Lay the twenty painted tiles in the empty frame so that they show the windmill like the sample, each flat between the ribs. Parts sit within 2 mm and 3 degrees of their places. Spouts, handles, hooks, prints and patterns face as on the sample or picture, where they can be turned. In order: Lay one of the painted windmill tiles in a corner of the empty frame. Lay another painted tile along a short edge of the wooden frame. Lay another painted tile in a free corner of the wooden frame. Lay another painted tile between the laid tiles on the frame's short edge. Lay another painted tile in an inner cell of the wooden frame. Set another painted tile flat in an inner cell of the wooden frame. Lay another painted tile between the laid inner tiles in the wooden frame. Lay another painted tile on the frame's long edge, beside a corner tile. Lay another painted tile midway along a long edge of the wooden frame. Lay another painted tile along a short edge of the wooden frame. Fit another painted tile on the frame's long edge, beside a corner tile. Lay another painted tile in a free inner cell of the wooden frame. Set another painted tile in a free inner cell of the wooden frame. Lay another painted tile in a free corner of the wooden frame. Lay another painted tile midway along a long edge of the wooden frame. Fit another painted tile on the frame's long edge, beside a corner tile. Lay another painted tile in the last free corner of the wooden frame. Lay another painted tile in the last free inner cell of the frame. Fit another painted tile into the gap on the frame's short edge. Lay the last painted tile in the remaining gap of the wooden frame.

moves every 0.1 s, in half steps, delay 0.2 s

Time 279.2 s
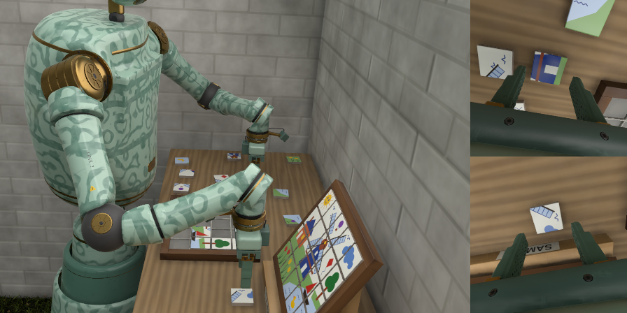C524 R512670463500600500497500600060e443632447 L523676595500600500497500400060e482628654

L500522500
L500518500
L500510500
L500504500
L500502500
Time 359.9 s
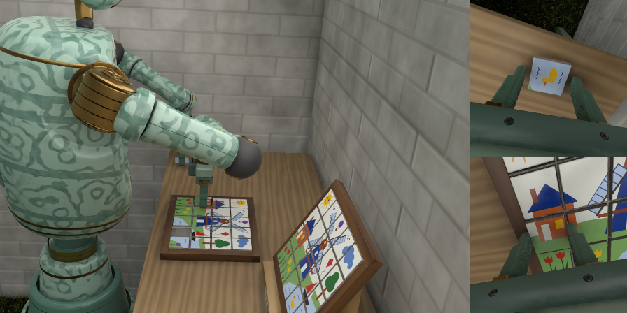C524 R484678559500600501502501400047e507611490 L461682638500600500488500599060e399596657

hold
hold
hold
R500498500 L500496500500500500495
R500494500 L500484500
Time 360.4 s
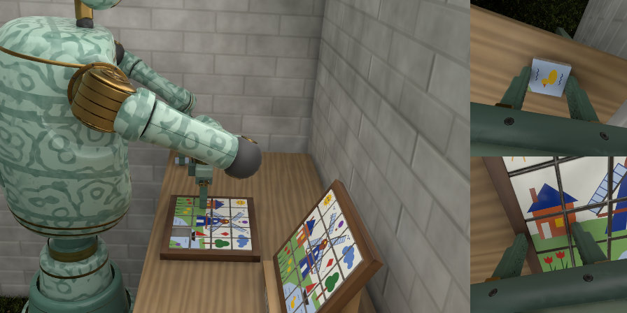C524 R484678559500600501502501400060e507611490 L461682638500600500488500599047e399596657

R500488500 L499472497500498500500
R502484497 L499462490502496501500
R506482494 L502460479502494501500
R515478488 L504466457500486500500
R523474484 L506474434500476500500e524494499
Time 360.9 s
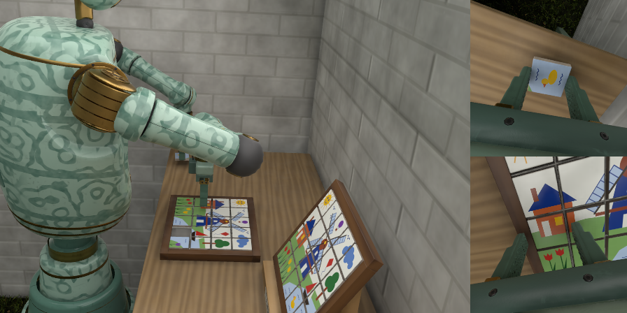C524 R485676559500600501502501400060e508610490 L461676637500600500486500599047e398594658

R531470479 L508482409500468500500e542500494
R537466474 L509486393499462502500
R539462473 L508490383499460502500
R538464472 L510492381500458500500
R539462473 L510494381500458500500
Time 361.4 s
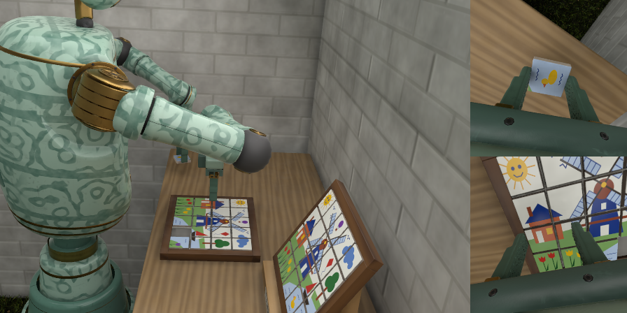C524 R493667553500600501502501400060e512603483 L464671613500600500458500591047e410594656

R539462473 L511496382500456500500
R539462473 L510498381499456502500
R538464472e509480468 L510498381500458500500
R541462472e507480468 L510500381500458500500
R541466472 L510500381500456500500
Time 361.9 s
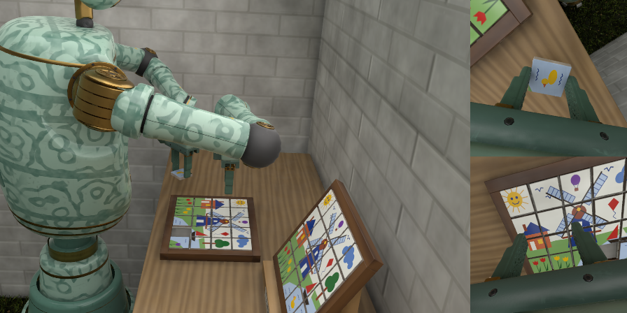C524 R503658547500600501502501400060e515597475 L467670585500600500429500571047e429599647

R543468471 L510500381497456501500
R542474470 L510502381498458499500
R544480470 L511502382500458500500
R546486471 L511504382500456500500
R547492469 L511508382498458499500
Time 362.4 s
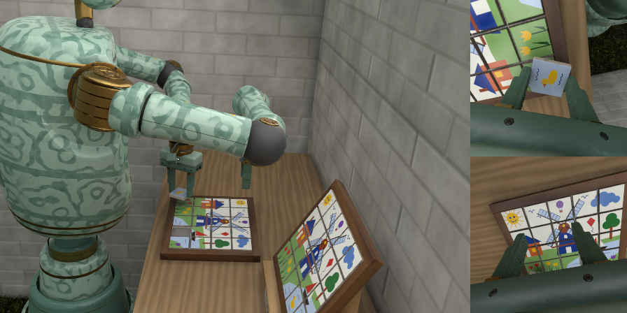C524 R514651539500600501502501400060e516592467 L469671553500600500408500539047e452603625

R544498470 L511510387498460499500
R538502472 L508510402498464499500
R532504478 L506510420498470499500
R521502487 L504506447498480499500
R512502493 L503504471500490500500
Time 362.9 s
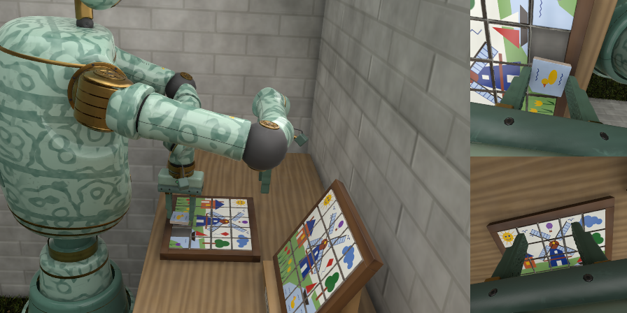C524 R526650532500600501502501400060e516591459 L472673525500600501400500505047e463605597

L501502488500496500500
L499500497
hold
hold
hold
hold
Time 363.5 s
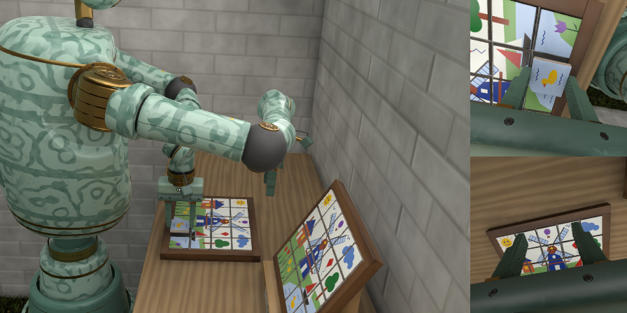C524 R528650530500600500502500400060e516591458 L473674519500600500400500498047e464606589

R497498501 L499500502
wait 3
L501502498
L503506499
L503510499
L501512498
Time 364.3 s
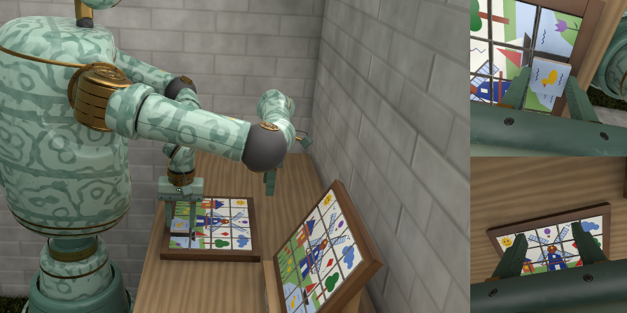C524 R528650530500600500502500400060e516591458 L473675519500600500400500498047e464606589

L499510497498500499500
L498508499
hold
L499502502
hold
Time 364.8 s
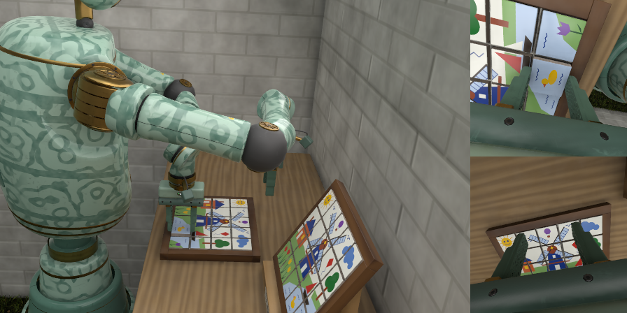C524 R528650530500600500502500400060e516591458 L473678519500600500400500498047e463608589

L498500499500500500513
hold
hold
hold
L500498500
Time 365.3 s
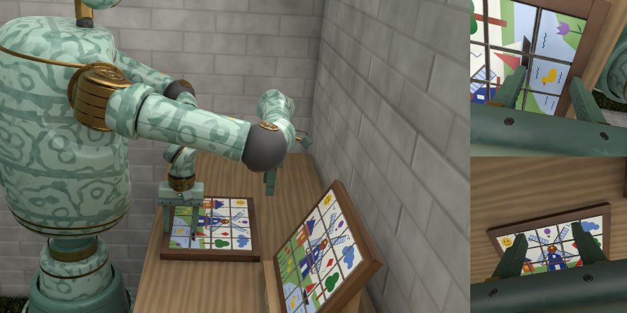C524 R528650530500600500502500400060e516591458 L473678519500600500400500498060e463608589

L500494500
L499490502
L497484508
L492480519
L487470542
L484460564e497476565
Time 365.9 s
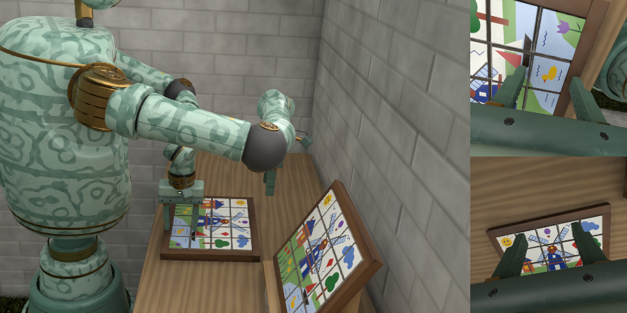C524 R528650530500600500502500400060e516591458 L473675520500600500400500498060e464606591

L478450587
L471440601
L468434609
L469434611
L469440614e445450608
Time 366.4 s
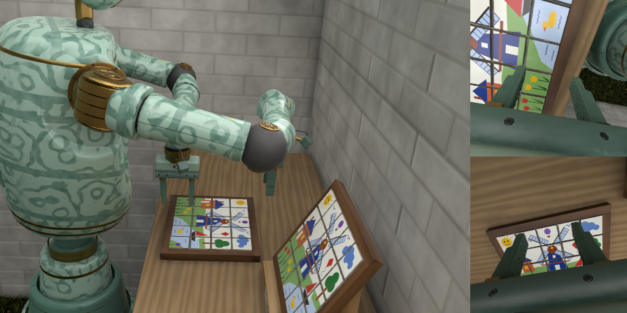C524 R528650530500600500502500400060e516591458 L468665537501600499400501498060e462599609

L468448616e429458606
L467462618e413468605
L468476616e400478596
L470492603e399490579
L475502584e409500557
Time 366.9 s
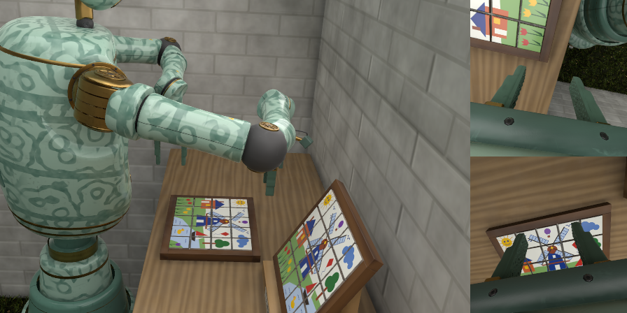C524 R528650530500600500502500400060e516591458 L460650570501600499400501498060e440586643

L483506558
L491504532
L496502514
L499500504502500501500
hold
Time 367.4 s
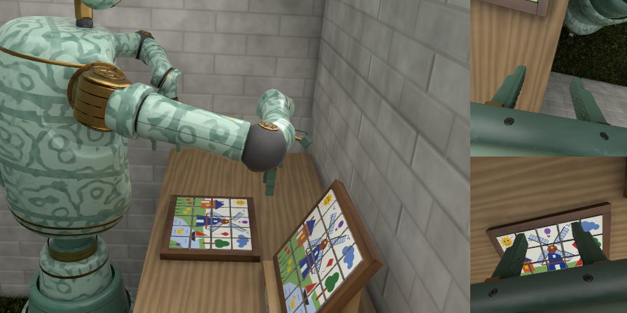C524 R528650530500600500502500400060e516591458 L455650586500600499400500498060e425586652

hold
hold
hold
hold
hold
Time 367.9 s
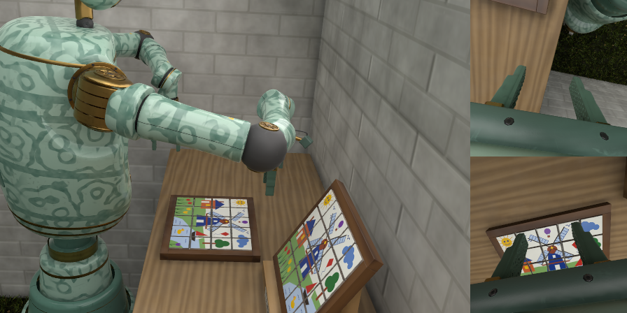C524 R528650530500600500502500400060e516591458 L455650587500600500400500498060e426586652

hold
hold
hold
hold
hold
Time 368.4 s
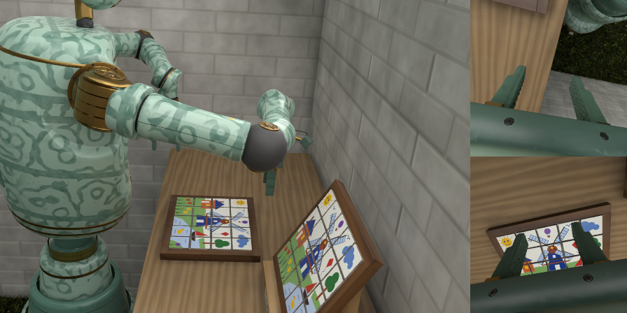C524 R528650530500600500502500400060e516591458 L455650587500600500400500498060e426586652

done
